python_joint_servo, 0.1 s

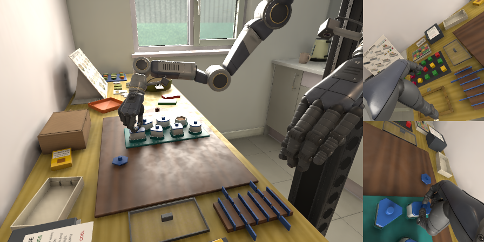R joints 18 43 -4 52 36 -81 -68, 610 -252 917, 0 0 -100, 63 78 0, 3, tips 18 34 106, 19 58 108, 6 45 65, -10 42 58, -22 41 52. L joints 71 48 -61 123 43 -98 21, 432 286 1099, 0 0 -100, -100 0 0, 96, tips 15 12 123, 21 -106 124, 4 -106 125, -13 -107 122, -28 -104 102. Torso joints 688. Base. Camera 745 477 1278, -36 -84 -41, -92 40 -1
right.servo_j([0.319, 0.756, -0.064, 0.915, 0.634, -1.406, -1.178])
right.gripper.move(0.003)
right.move_thumb(0.018, 0.034, 0.106)
right.move_index(0.019, 0.058, 0.108)
right.move_middle(0.006, 0.045, 0.065)
right.move_ring(-0.010, 0.042, 0.058)
right.move_little(-0.022, 0.041, 0.052)
left.servo_j([1.241, 0.835, -1.061, 2.143, 0.758, -1.711, 0.369])
left.gripper.move(0.096)
left.move_thumb(0.015, 0.012, 0.123)
left.move_index(0.021, -0.106, 0.124)
left.move_middle(0.004, -0.106, 0.125)
left.move_ring(-0.013, -0.107, 0.122)
left.move_little(-0.028, -0.104, 0.102)
torso.move(0.688)
base.move(0.000, 0.000, 0.000)

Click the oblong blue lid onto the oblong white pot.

right.servo_j([0.319, 0.755, -0.064, 0.910, 0.635, -1.402, -1.182])
right.gripper.move(0.000)
right.move_thumb(0.018, 0.035, 0.106)
right.move_index(0.019, 0.057, 0.108)
right.move_ring(-0.010, 0.042, 0.057)
right.move_little(-0.021, 0.041, 0.052)
